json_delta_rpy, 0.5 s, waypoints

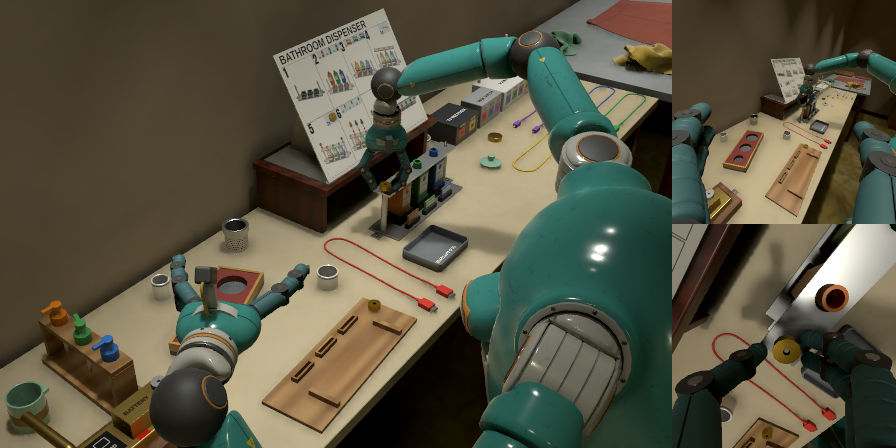R 485 -504 129, 0 -1 -100, -90 -44 1, 31, tips 0 -24 146, 12 24 147, -12 23 147. L 427 259 422, 28 -96 -7, -96 -29 5, 126, tips 0 75 145, 12 -74 147, -12 -74 147. Base. Camera 50 902 969, 31 -78 -54, -93 -37 0

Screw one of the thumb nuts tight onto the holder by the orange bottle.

{"right": {"position": {"x": -0.7, "y": 1.9, "z": 0.0}, "rotation": {"roll": 0.5, "pitch": 0.5, "yaw": 58.3}, "grip": 0.18, "thumb": {"thumb_x": 0.0, "thumb_y": 4.5, "thumb_z": 0.0}, "index": {"index_x": 0.0, "index_y": -4.5, "index_z": 0.0}, "middle": {"middle_x": 0.0, "middle_y": -5.5, "middle_z": 0.0}}, "left": {"position": {"x": -0.4, "y": -0.8, "z": 0.7}}, "base": {"forward": -0.2, "left": 0.1, "turn_left": 0.0}}
